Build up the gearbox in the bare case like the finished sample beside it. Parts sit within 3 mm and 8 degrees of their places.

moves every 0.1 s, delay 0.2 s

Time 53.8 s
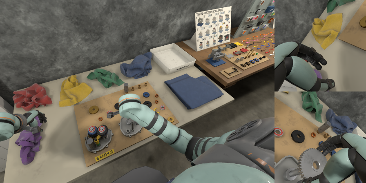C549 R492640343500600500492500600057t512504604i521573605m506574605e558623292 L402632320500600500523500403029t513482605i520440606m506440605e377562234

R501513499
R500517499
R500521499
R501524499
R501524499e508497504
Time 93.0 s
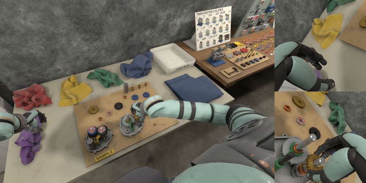C549 R504651343500600500441500581028t513520604i521560605m505561605e591600310 L402632320500600500523500403029t513482605i520440606m506440605e376562234

R501505499t500503500i500498500m500498500
R500501499t500499500i500501500m500501500
Rt500499500i500501500m500502500
Rt500498500i500502500m500502500
Rt500498500i500503500m500503500
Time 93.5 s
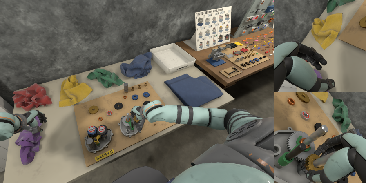C549 R504656342500600500441500580031t513518605i521561605m505562606e590602309 L402632320500600500523500403029t513482605i520440606m506440605e376562234

Rt500498500i500503500
R500497500t500497500i500501500
R501492499t500498500
R501484499
R500472499i499500500
